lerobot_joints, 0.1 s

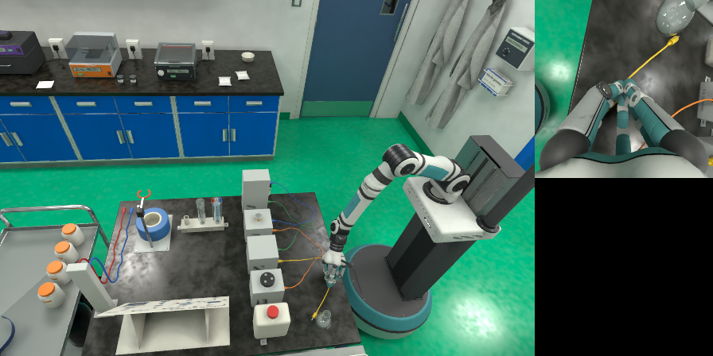R joints -9 58 106 -81 -37 131, 572 237 19, 20 64 -74, 84 -50 -20, 0, tips 0 -9 149, 11 -3 152, 2 2 149, -7 5 147, -10 -5 148. Torso joints 727. Base. Camera 1031 849 1330, -14 -69 -71, -99 12 8
{"j1.pos": -9.3, "j2.pos": 58.4, "j3.pos": 106.2, "j4.pos": -80.9, "j5.pos": -37.2, "j6.pos": 130.7, "grip.pos": 0, "thumb_x.pos": 0.0, "thumb_y.pos": -9.3, "thumb_z.pos": 148.7, "index_x.pos": 11.4, "index_y.pos": -2.7, "index_z.pos": 152.2, "middle_x.pos": 2.2, "middle_y.pos": 2.0, "middle_z.pos": 148.8, "ring_x.pos": -6.7, "ring_y.pos": 5.2, "ring_z.pos": 147.5, "little_x.pos": -9.8, "little_y.pos": -5.3, "little_z.pos": 148.4, "t1.pos": 727.2, "forward.pos": 0.0, "left.pos": 0.0, "turn_left.pos": 0.0}

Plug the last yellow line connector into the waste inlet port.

{"j1.pos": -6.6, "j2.pos": 59.1, "j3.pos": 105.2, "j4.pos": -86.7, "j5.pos": -37.8, "j6.pos": 131.6, "grip.pos": 0, "thumb_x.pos": 0.0, "thumb_y.pos": 2.5, "thumb_z.pos": 142.2, "index_x.pos": -8.8, "index_y.pos": 3.1, "index_z.pos": 142.2, "middle_x.pos": -6.3, "middle_y.pos": -7.6, "middle_z.pos": 142.2, "ring_x.pos": 2.0, "ring_y.pos": -3.5, "ring_z.pos": 140.8, "little_x.pos": 3.9, "little_y.pos": 1.7, "little_z.pos": 140.1, "t1.pos": 726.6, "forward.pos": 0.2, "left.pos": 0.0, "turn_left.pos": 0.0}
